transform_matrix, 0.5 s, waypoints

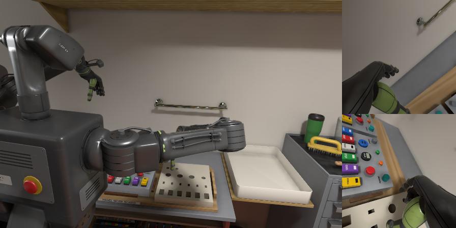R 493 -228 124, 0 0 -100, 62 78 0, 47, tips 15 4 124, 15 89 124, 7 44 74, -10 40 66, -21 39 60. L 528 148 427, 0 0 -100, -100 0 0, 96, tips 15 12 123, 21 -106 124, 4 -106 125, -13 -107 122, -28 -104 102. Base. Camera -393 -434 681, 93 20 -31, 22 -98 3
right matrix: -0.783 0.623 -0.001 0.493 0.623 0.783 0.000 -0.228 0.001 0.000 -1.000 0.124; gripper: 0.047; thumb: 0.015 0.004 0.124; index: 0.015 0.089 0.124; middle: 0.007 0.044 0.074; ring: -0.010 0.040 0.066; little: -0.021 0.039 0.060
left matrix: 0.001 -1.000 -0.003 0.528 -1.000 -0.001 0.000 0.148 0.000 0.003 -1.000 0.427; gripper: 0.096; thumb: 0.015 0.012 0.123; index: 0.021 -0.106 0.124; middle: 0.004 -0.106 0.125; ring: -0.013 -0.107 0.122; little: -0.028 -0.104 0.102
base: 0.000 0.000 0.000

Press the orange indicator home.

done
